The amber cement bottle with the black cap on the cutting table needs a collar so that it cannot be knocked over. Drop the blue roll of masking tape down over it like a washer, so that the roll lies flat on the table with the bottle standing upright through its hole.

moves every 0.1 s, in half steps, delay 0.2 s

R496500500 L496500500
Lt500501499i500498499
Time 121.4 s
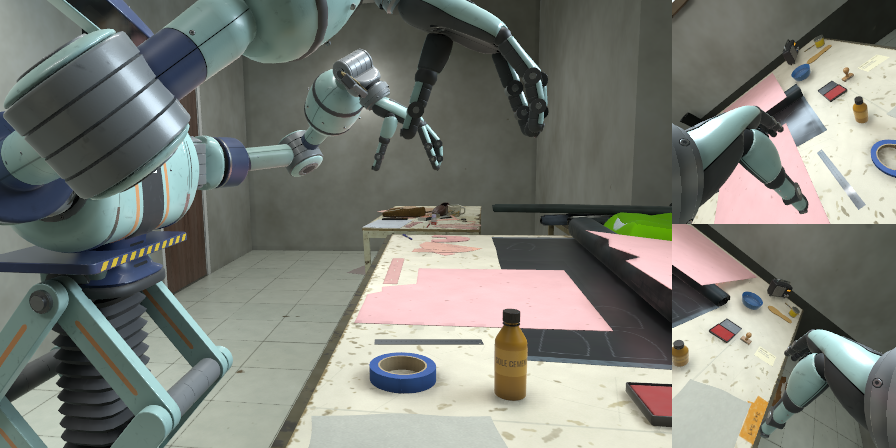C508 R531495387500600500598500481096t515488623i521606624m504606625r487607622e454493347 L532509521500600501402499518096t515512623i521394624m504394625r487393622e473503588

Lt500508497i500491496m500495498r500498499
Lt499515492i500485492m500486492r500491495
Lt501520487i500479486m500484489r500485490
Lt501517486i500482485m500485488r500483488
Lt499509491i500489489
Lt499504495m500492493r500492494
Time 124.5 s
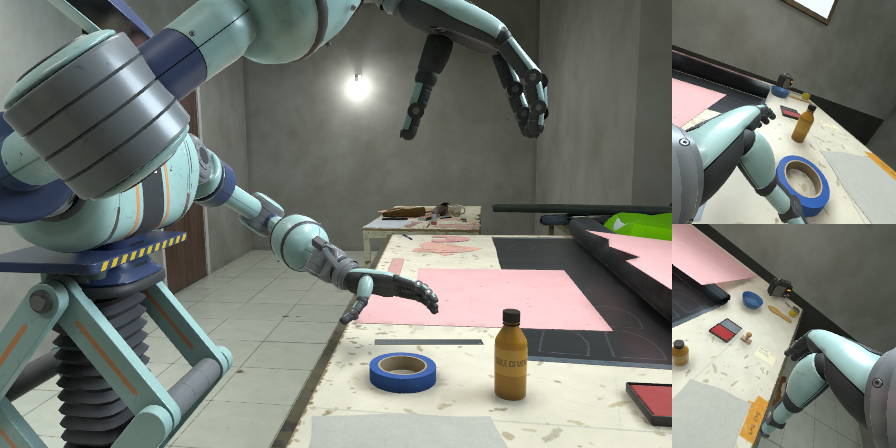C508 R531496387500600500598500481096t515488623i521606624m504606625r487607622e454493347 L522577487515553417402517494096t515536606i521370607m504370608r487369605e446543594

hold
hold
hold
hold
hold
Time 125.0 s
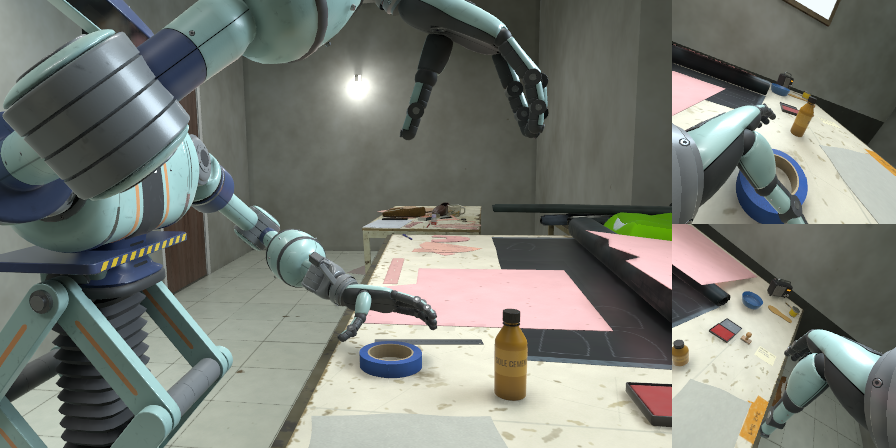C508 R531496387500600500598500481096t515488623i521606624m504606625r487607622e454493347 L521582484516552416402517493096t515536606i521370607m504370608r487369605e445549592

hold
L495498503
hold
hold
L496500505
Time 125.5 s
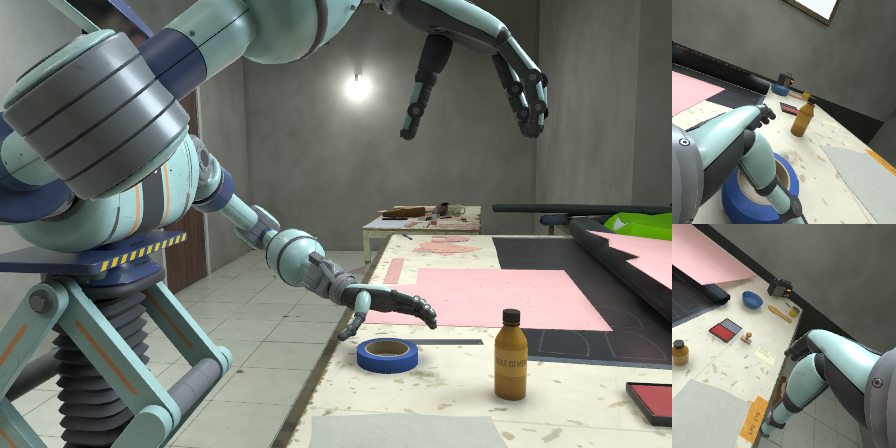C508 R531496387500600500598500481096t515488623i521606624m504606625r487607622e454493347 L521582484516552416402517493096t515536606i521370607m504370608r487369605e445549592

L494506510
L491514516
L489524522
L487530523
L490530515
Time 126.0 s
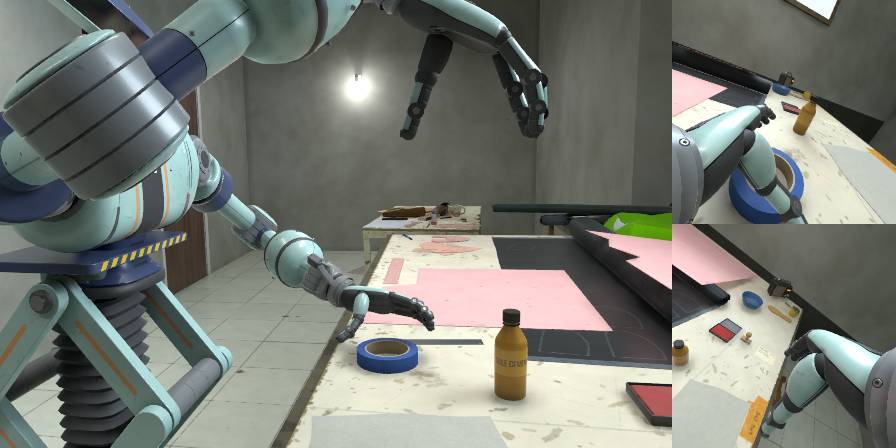C508 R531496387500600500598500481096t515488623i521606624m504606625r487607622e454493347 L520585487516553416402517493096t515536606i521370607m504370608r487369605e441549593

L493528504t500499502i500502502m500501502r500502502e508518485
L496520493t500496505i500505505m500505505r500505505
L497512490r500506505
L497504495t500495504i500506505m500505505r500506505
L497500499t500496503i500505504m500505504r500505503
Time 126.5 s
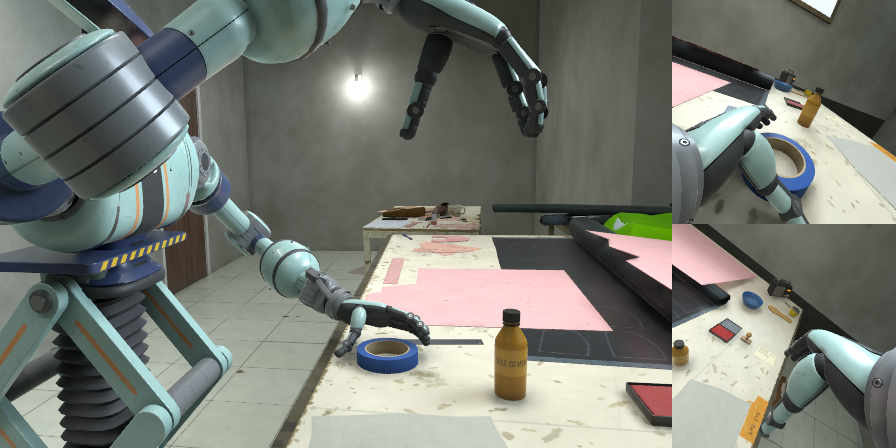C508 R531496387500600500598500481096t515488623i521606624m504606625r487607622e454493347 L519592488516552416402517493096t515533610i521374611m504374612r487373609e439553591

Lr500503502
Lt500496503i500504503m500504503r500503502
Lt500494504i500506504m500506504r500506504
Lt500491505i500509506m500509506r500509506
Lt500491505i500511507m500511507r500511507
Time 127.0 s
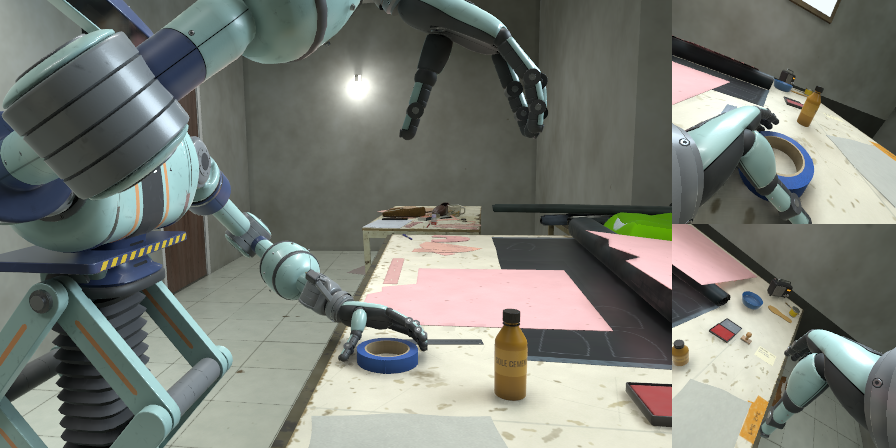C508 R531496387500600500598500481096t515488623i521606624m504606625r487607622e454493347 L519592488516552416402518492096t515527615i521381616m504380617r488380613e439553591

Lt500493504i500511506m500511506r500511506
Lt500494503i500506503m500505503r500504503
Lt500498501i500503501m500501500r500504502
Lt501503497i500502500m500501499r500505501
Lt501500498i500504501m500503500
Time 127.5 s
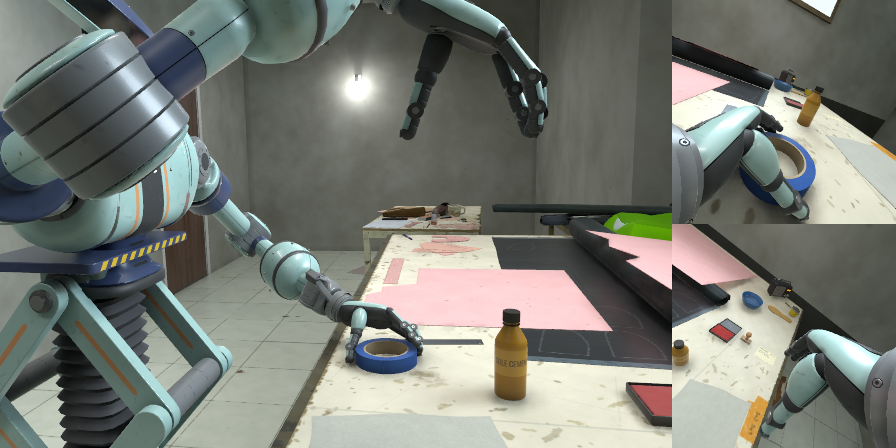C508 R531496387500600500598500481096t515488623i521606624m504606625r487607622e454493347 L519592488516552416402518492096t515517621i521393624m504390624r488392621e439553591

Lt500496501i500508503m500508502r500502500
Lt500491503i500507503r500501501
Lr500503501
Lt500493502i500505501m500507501r500502501
Lm500508501
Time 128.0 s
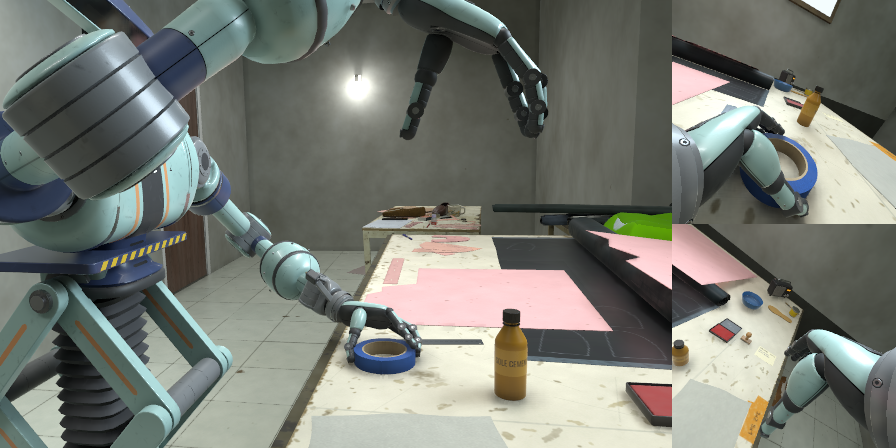C508 R531496387500600500598500481096t515488623i521606624m504606625r487607622e454493347 L519592488516552416402518493096t516513621i521402627m504393625r488395622e439553591

Lt498496501
L496498502m500509501
L496488502t498497501
L496476502
L498460501
L504446498
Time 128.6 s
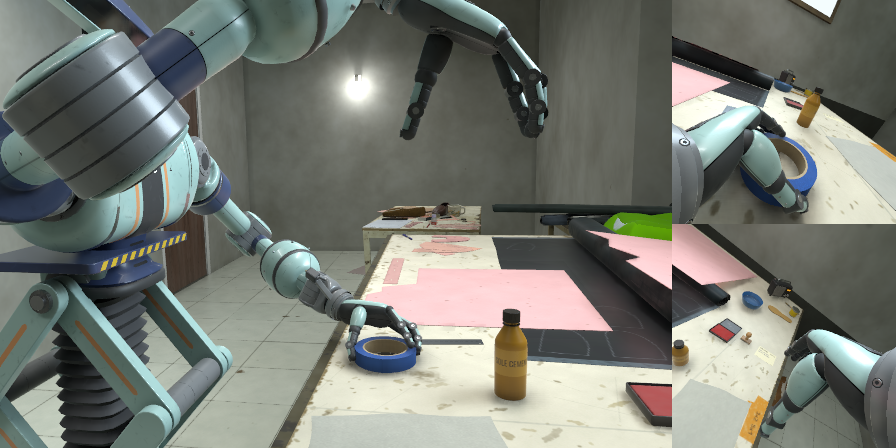C508 R531496387500600500598500481096t515488623i521606624m504606625r487607622e454493347 L519589488516552416402518492096t516513622i521405627m504393625r487395622e440552592

L512430489
L524418480
L531412477
L535414472
L543420465t497497500m501509501r501503501
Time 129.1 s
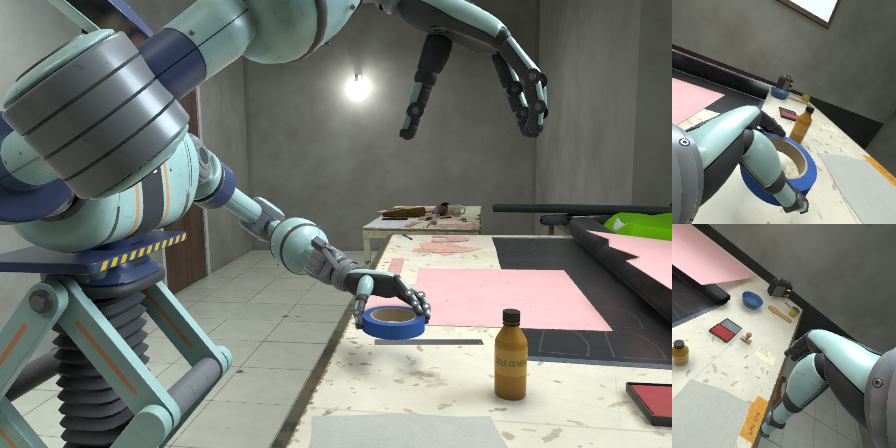C508 R531496387500600500598500481096t515488623i521606624m504606625r487607622e454493347 L525570483516552416402517493096t516513622i521405627m503393625r487395622e450542593

L551430456
L561444449499500498500e581500445
L567458443e584502432
L572470440
L574480439
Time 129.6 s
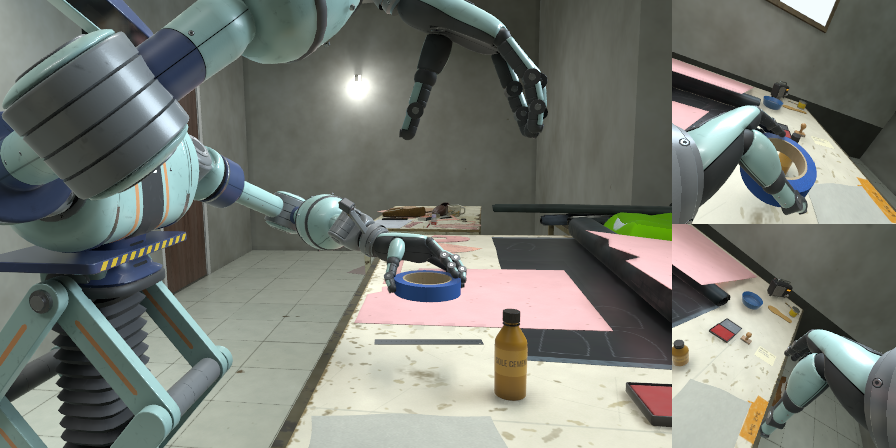C508 R531496387500600500598500481096t515488623i521606624m504606625r487607622e454493347 L540554471515552416402517493096t514513621i521405627m504393625r488395622e469539583

L571490441t500498501
L565494444
L556498452
L547500461e542494439
L531502474
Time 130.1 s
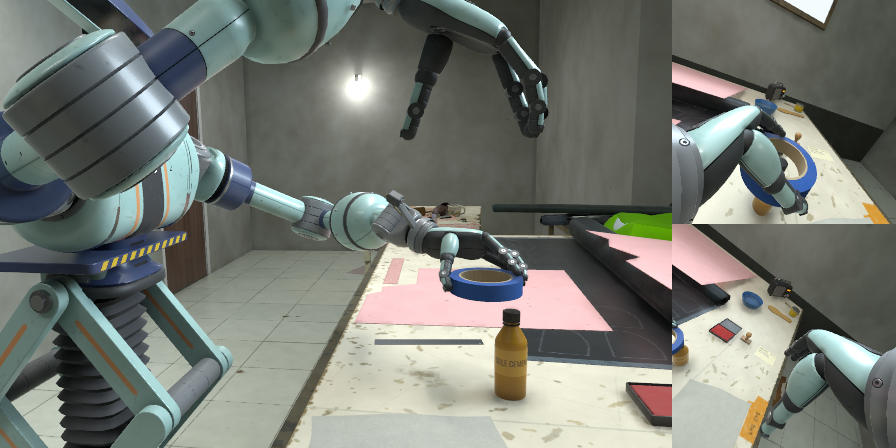C508 R531496387500600500598500481096t515488623i521606624m504606625r487607622e454493347 L559552456515552416402517493096t515514621i521405627m504393625r488395622e484540565

L518498483
L507498492
hold
hold
L496498500502500499500
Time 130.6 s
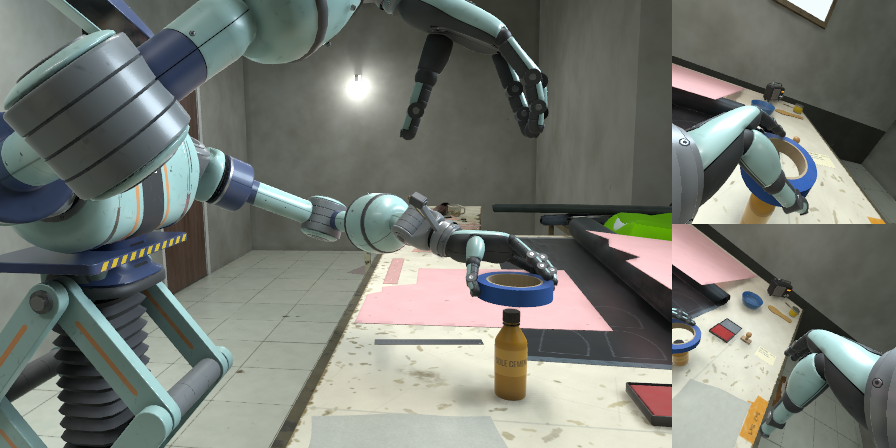C508 R531496387500600500598500481096t515488623i521606624m504606625r487607622e454493347 L565552452515552416402517493096t515514621i521405627m504393625r488395622e487540560

hold
L496498500
hold
hold
L496498500
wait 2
L496512500
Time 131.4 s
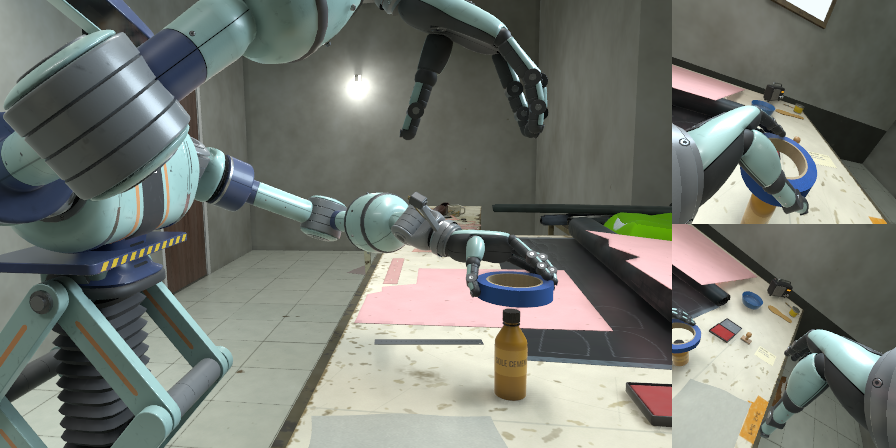C508 R531496387500600500598500481096t515488623i521606624m504606625r487607622e454493347 L565552452515552416402517493096t515514621i521405627m504393625r488395622e488539560

L496526500
L496546500
L496562500
L493570499
L494572501
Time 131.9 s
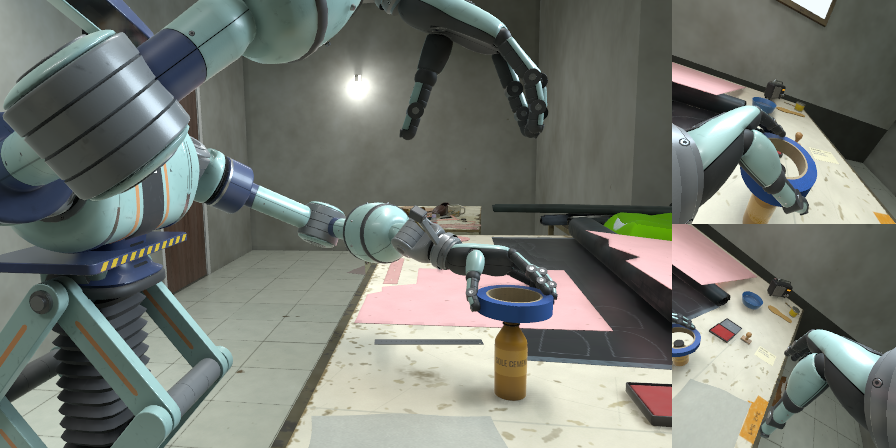C508 R531496387500600500598500481096t515488623i521606624m504606625r487607622e454493347 L565562452515552416402517493096t515514621i521405627m504393625r488395622e485545558

L496572500e492532473
L496572500e493530470
L496568500e492530468
L495562498e494528467
L496548500e498520471
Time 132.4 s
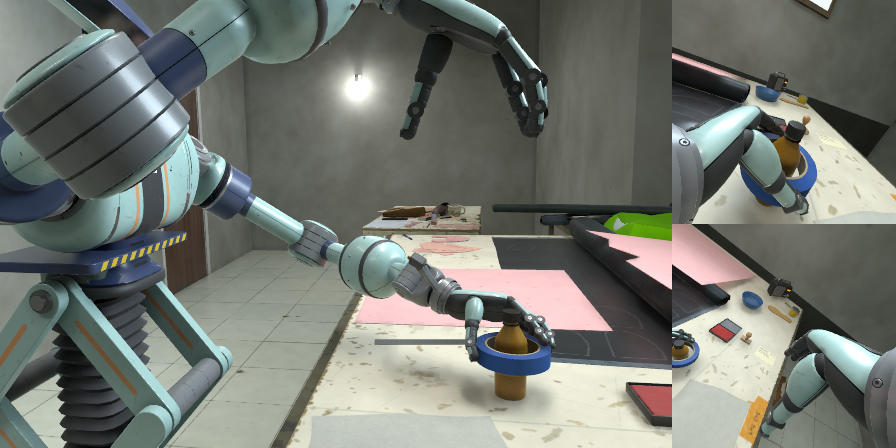C508 R531496387500600500598500481096t515488623i521606624m504606625r487607622e454493347 L565582452515552416402517493096t515514621i521405627m504393625r488395622e480556554

L496536500m501509501r499503501
L496524502
L496516500
L496508500
hold
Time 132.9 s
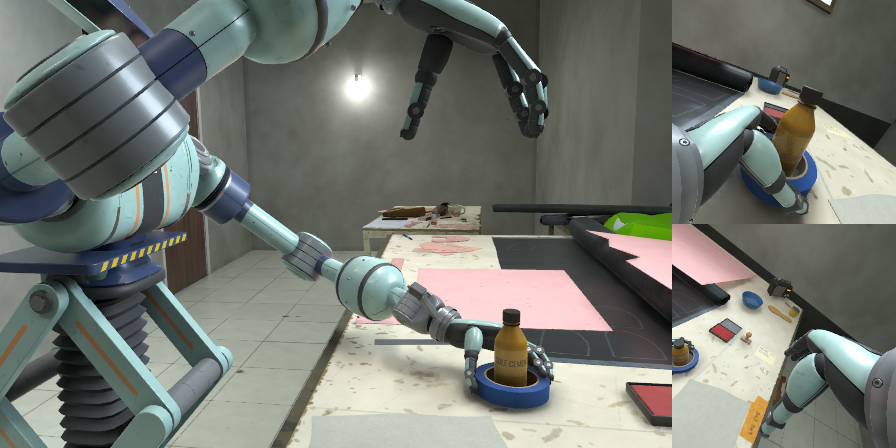C508 R531496387500600500598500481096t515488623i521606624m504606625r487607622e454493347 L565591452516552416402517493096t515514621i521405627m504393625r487395622e478561551

hold
L496498500m501507501r501502501
Lt500499500m500502500r500501500
Lt500501500m500499500r500499500
Lt500501499i500499500
Lt500501499i500498500m500499499r500499499
Lt500501499r500499499
Lt500503498i500497499m500497497r500497498
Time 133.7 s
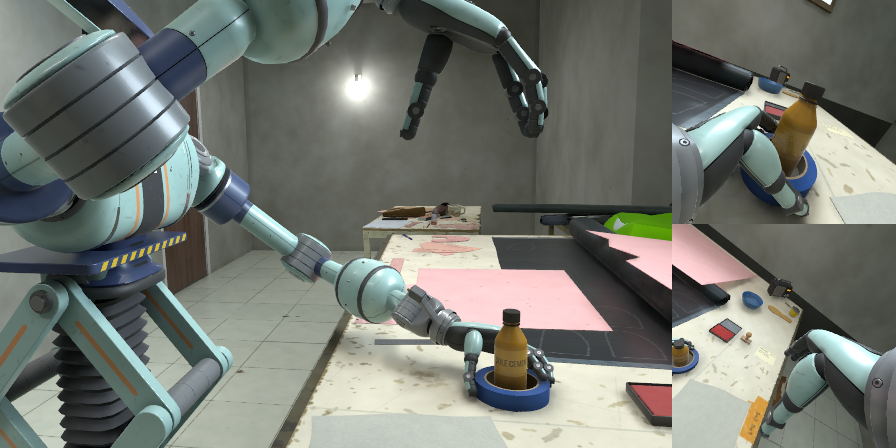C508 R531496387500600500598500481096t515488623i521606624m504606625r487607622e454493347 L565592452516552416402517493096t515515620i521403627m504391624r487394622e477561551

Lt500507497i500490496m500493496r500492495
Lt500507497i500483493r500492495
Lt498504498i500482492r501493496
Lt500501500i500485493
Li501490495
L496498500t502499501i501493496
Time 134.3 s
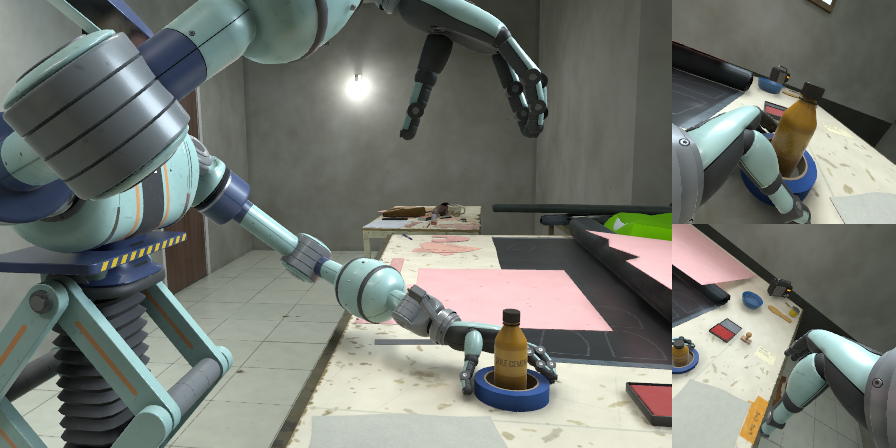C508 R531496387500600500598500481096t515488623i521606624m504606625r487607622e454493347 L565592452516552416402517493096t515523617i521392623m504385620r487385616e477561551

L494492506t499503498i501493495m500496497r500496498
L494486515t501507496i500491493m500493495r500493495
L493478524t499510493i500488491m500490492r500491493
L490468533t498510492i500488490m500489491r500492493
L488454541t500507493i500491491r500492493
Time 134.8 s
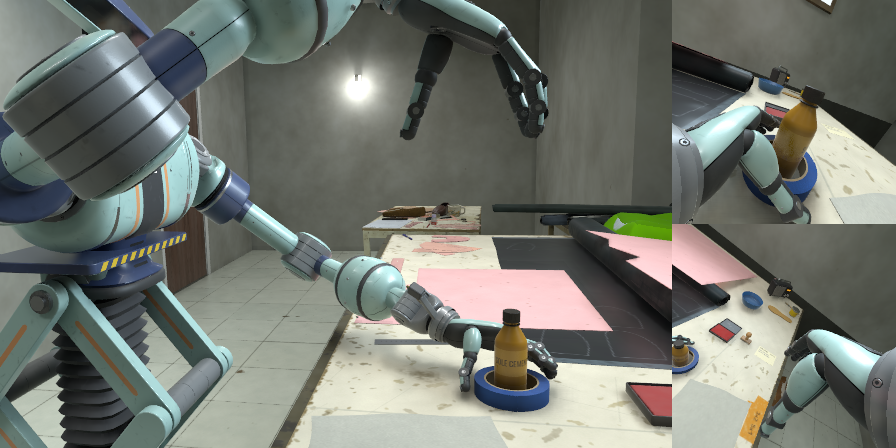C508 R531496387500600500598500481096t515488623i521606624m504606625r487607622e454493347 L565590454516552416402517492096t516527615i521381617m504379616r488379613e477559555

L485444544t500504495
L485434547t501502497
L483426548
L484424545
L484428543e509438538
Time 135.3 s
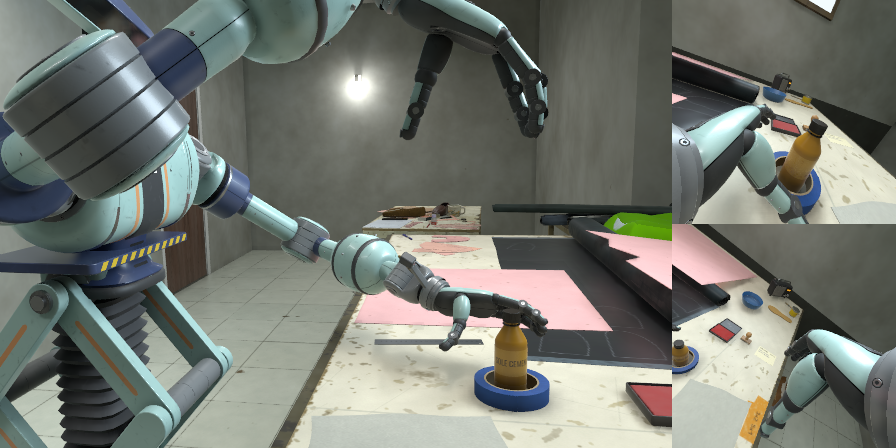C508 R531496387500600500598500481096t515488623i521606624m504606625r487607622e454493347 L562575465516553416402518492096t515536606i521370607m503370609r488370605e476548569

L486438537498500501500e509444529
L488452529
L490466519
L492476514
hold
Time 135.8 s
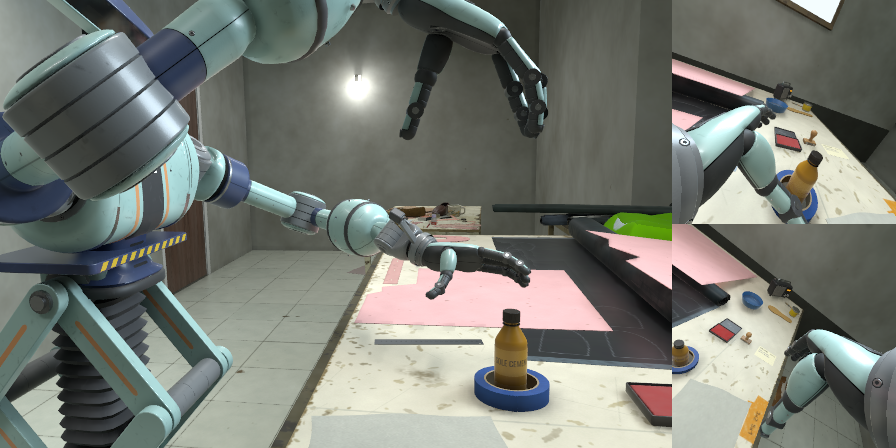C508 R531495387500600500598500481096t515488623i521606624m504606625r487607622e454493347 L559559475516552416402517492096t515536606i521370607m503370609r488369604e474536579

L496494502
hold
hold
hold
L496500500
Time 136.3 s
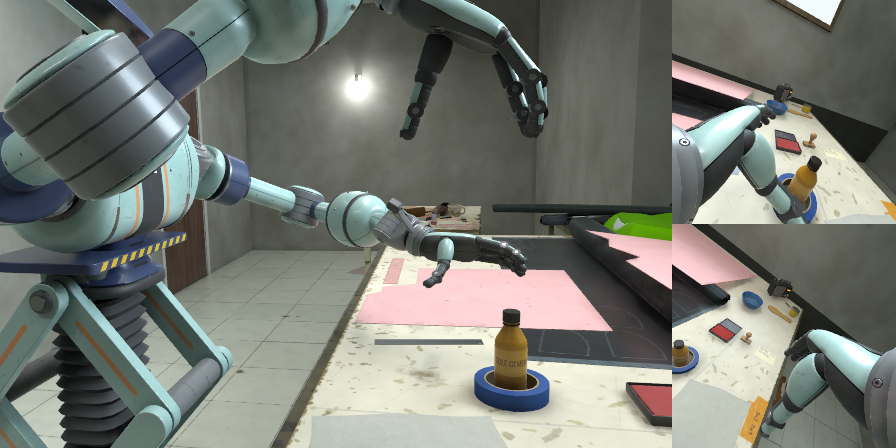C508 R531496387500600500598500481096t515488623i521606624m504606625r487607622e454493347 L558557476516552416402517493096t515536606i521370607m503370609r488369604e474535580

hold
hold
hold
hold
hold
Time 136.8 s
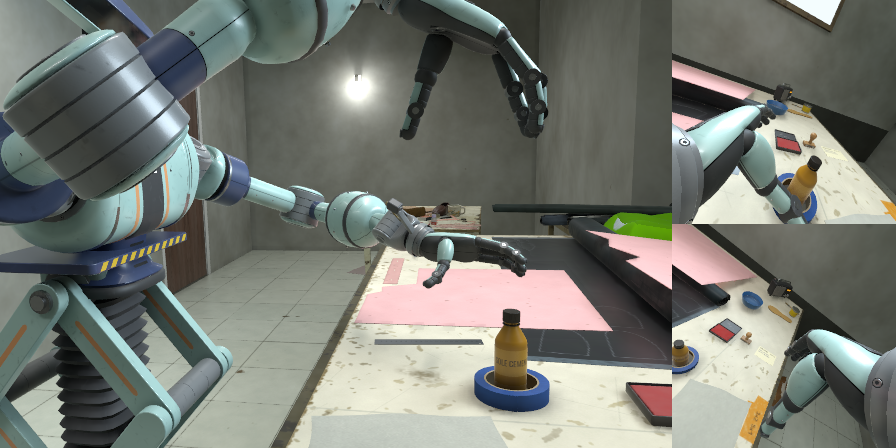C508 R531496387500600500598500481096t515488623i521606624m504606625r487607622e454493347 L558557476516552416402517493096t515536606i521370607m503370609r488369604e474535580

hold
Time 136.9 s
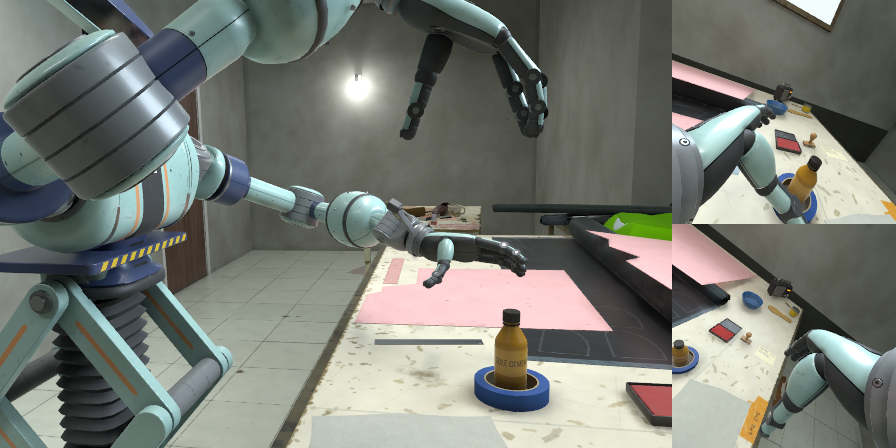C508 R531496387500600500598500481096t515488623i521606624m504606625r487607622e454493347 L558557476516552416402517493096t515536606i521370607m503370609r488369604e474535580

hold
hold
hold
hold
hold
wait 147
done
